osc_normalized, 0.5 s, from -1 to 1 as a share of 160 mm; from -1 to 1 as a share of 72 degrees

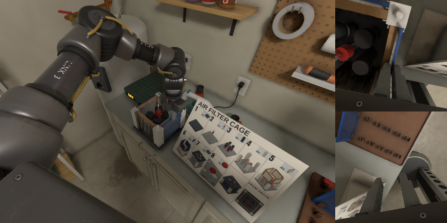R 341 -391 1197, 0 0 -100, -94 -33 0, 30. L 580 219 1046, 0 0 -100, -33 -94 0, 5. Base. Head 25 46. Camera 124 33 1590, 63 29 -72, 42 -91 0

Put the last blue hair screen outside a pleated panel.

[0.000, 0.000, 0.000, 0.000, 0.000, 0.000, 0.46, 0.000, 0.002, 0.172, 0.000, 0.000, 0.000, 0.78, 0.000, 0.000, 0.000, 0.000, 0.000]
